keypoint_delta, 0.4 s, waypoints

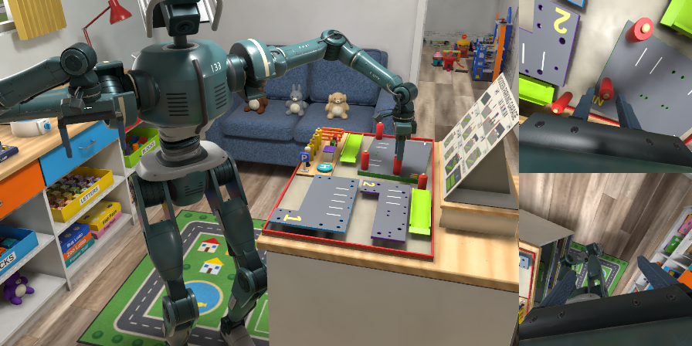R -397 453 1030, -1 100 0, -95 -1 -32, 110. L 445 698 1465, 0 100 -2, 16 2 99, 40. Base. Camera 800, -1 46 89, 100 3 0

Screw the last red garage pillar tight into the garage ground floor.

R500500500 L517468467473500499525500502
